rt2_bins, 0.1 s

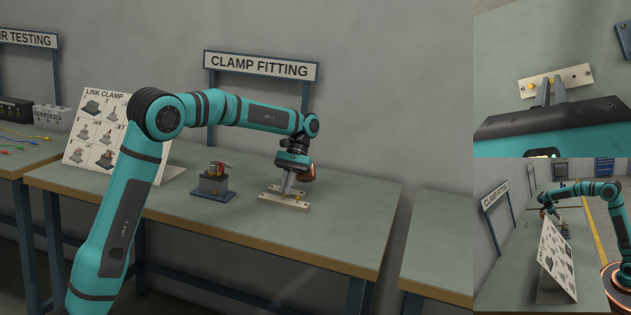R 607 -348 906, -54 3 -84, 4 100 0, 10. Camera -683 -714 1482, 87 36 -34, 40 -91 5

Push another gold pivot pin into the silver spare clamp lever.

0 128 128 132 128 128 128 255
